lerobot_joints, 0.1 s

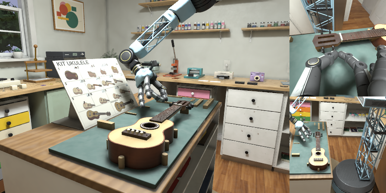R joints 21 99 44 58 -34 90 -59, 612 64 97, -78 19 -60, 23 97 1, 0, tips 0 -9 176, 30 115 165, 0 10 178, -30 114 166. Torso joints 883. Base. Camera 256 908 307, 46 -86 -22, -88 -47 1
{"j1.pos": 20.7, "j2.pos": 98.7, "j3.pos": 43.7, "j4.pos": 58.0, "j5.pos": -33.7, "j6.pos": 89.7, "j7.pos": -58.6, "grip.pos": 0, "thumb_x.pos": 0.0, "thumb_y.pos": -9.4, "thumb_z.pos": 176.1, "index_x.pos": 30.3, "index_y.pos": 114.8, "index_z.pos": 165.1, "middle_x.pos": 0.0, "middle_y.pos": 9.9, "middle_z.pos": 178.4, "ring_x.pos": -30.3, "ring_y.pos": 113.9, "ring_z.pos": 165.7, "t1.pos": 883.1, "forward.pos": 0.0, "left.pos": 0.0, "turn_left.pos": 0.0}

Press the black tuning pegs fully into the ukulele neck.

{"j1.pos": 14.5, "j2.pos": 102.0, "j3.pos": 41.7, "j4.pos": 50.1, "j5.pos": -37.6, "j6.pos": 96.7, "j7.pos": -66.7, "grip.pos": 0, "thumb_x.pos": 0.0, "thumb_y.pos": -6.1, "thumb_z.pos": 174.9, "index_x.pos": 30.3, "index_y.pos": 112.5, "index_z.pos": 166.8, "middle_x.pos": 0.0, "middle_y.pos": 4.7, "middle_z.pos": 175.9, "ring_x.pos": -30.3, "ring_y.pos": 111.4, "ring_z.pos": 167.4, "t1.pos": 883.3, "forward.pos": 0.0, "left.pos": 0.0, "turn_left.pos": 0.0}
